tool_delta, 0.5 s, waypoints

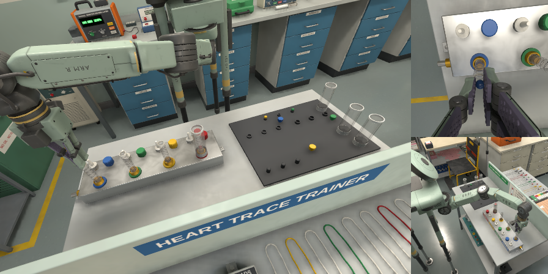R -384 354 301, 0 100 0, 99 0 16, 9. Base. Camera 521, -8 71 70, 99 11 0

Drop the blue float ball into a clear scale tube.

R500500504500500501511 B500500500
